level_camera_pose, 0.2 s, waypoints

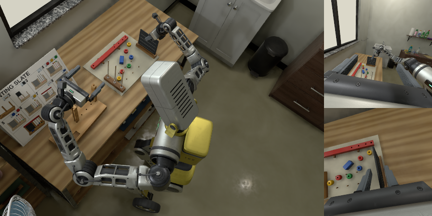R 164 1279 1116, -41 87 29, 58 0 81, 36. L -111 963 598, 52 7 85, 85 5 -53, 110. Base. Camera 2232, 17 88 44, 98 -18 0
R541820529459587529558500581036 L472741399552507585585505447110 B500500500

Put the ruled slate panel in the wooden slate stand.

R541820529460587529558500581000
